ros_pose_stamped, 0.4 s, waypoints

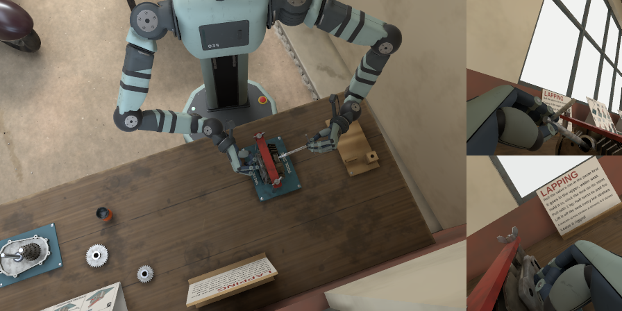R 481 57 83, 31 93 -18, 95 -31 -1, 0, tips 17 37 67, 14 40 105, 5 37 62, -8 34 55. L 445 224 131, 18 -97 -15, -87 -9 -49, 0, tips 12 -34 103, 21 -45 105, 5 -42 104, -9 -36 48. Base. Camera 834 -45 1335, -31 2 -95, 13 99 -2
right_pose: {position: {x: 0.4807, y: 0.0575, z: 0.0831}, orientation: {x: -0.625, y: -0.446, z: -0.516, w: 0.379}}
right_gripper: {position: 0.0000}
right_thumb: {thumb_x: 0.0174, thumb_y: 0.0372, thumb_z: 0.0673}
right_index: {index_x: 0.0144, index_y: 0.0404, index_z: 0.1047}
right_middle: {middle_x: 0.0051, middle_y: 0.0368, middle_z: 0.0621}
right_ring: {ring_x: -0.0081, ring_y: 0.0341, ring_z: 0.0553}
left_pose: {position: {x: 0.4445, y: 0.2243, z: 0.1311}, orientation: {x: 0.439, y: -0.617, z: 0.593, w: 0.274}}
left_gripper: {position: 0.0000}
left_thumb: {thumb_x: 0.0119, thumb_y: -0.0343, thumb_z: 0.1027}
left_index: {index_x: 0.0211, index_y: -0.0450, index_z: 0.1055}
left_middle: {middle_x: 0.0047, middle_y: -0.0417, middle_z: 0.1045}
left_ring: {ring_x: -0.0086, ring_y: -0.0360, ring_z: 0.0480}
base: {forward: 0.0000, left: 0.0000, turn_left: 0.000}

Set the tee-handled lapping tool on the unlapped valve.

right_pose: {position: {x: 0.4722, y: 0.0731, z: 0.0878}, orientation: {x: -0.616, y: -0.453, z: -0.514, w: 0.389}}
right_thumb: {thumb_x: 0.0178, thumb_y: 0.0370, thumb_z: 0.0675}
right_index: {index_x: 0.0196, index_y: 0.0181, index_z: 0.0932}
right_middle: {middle_x: 0.0052, middle_y: 0.0368, middle_z: 0.0620}
right_ring: {ring_x: -0.0081, ring_y: 0.0341, ring_z: 0.0552}
left_pose: {position: {x: 0.4447, y: 0.2198, z: 0.1295}, orientation: {x: 0.437, y: -0.617, z: 0.594, w: 0.274}}
left_thumb: {thumb_x: 0.0198, thumb_y: -0.0707, thumb_z: 0.0771}
left_index: {index_x: 0.0129, index_y: -0.0196, index_z: 0.0913}
left_middle: {middle_x: 0.0030, middle_y: -0.0238, middle_z: 0.0931}
left_ring: {ring_x: -0.0085, ring_y: -0.0352, ring_z: 0.0473}
base: {forward: 0.0000, left: -0.0001, turn_left: 0.000}
